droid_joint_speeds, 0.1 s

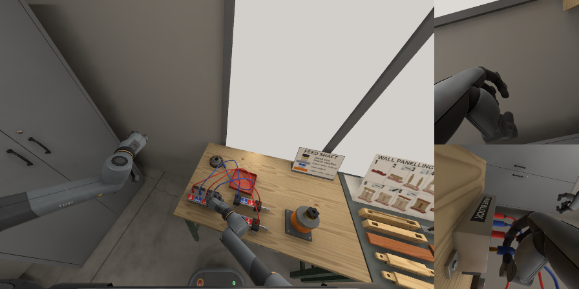R joints -4 -1 -34 57 -11 29 -55, 501 19 76, 92 6 -39, 7 95 31, 2, tips 15 32 107, 25 56 110, 6 45 63, -14 43 56. L joints 22 85 -58 114 -32 -50 55, 597 380 400, 62 69 -39, -78 59 -19, 14, tips 18 -25 108, 26 -68 109, 6 -44 75, -13 -40 67. Torso joints 896. Base. Camera 130 0 853, 70 0 -71, 0 -100 0

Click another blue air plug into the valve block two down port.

[0.01, -0.01, 0.00, -0.07, 0.01, 0.05, -0.02, 1.00, 0.006, 0.013, -0.001, 0.000, -0.010, -0.011, 0.000, 0.000, 0.000, 0.000, 0.000, 0.000, 0.00, -0.01, 0.00, 0.00, 0.00, 0.00, -0.01, 0.85, 0.000, 0.000, 0.000, 0.000, 0.000, 0.000, 0.000, 0.000, 0.000, 0.000, 0.000, 0.000, 0.000, 0.000, 0.000, 0.00]
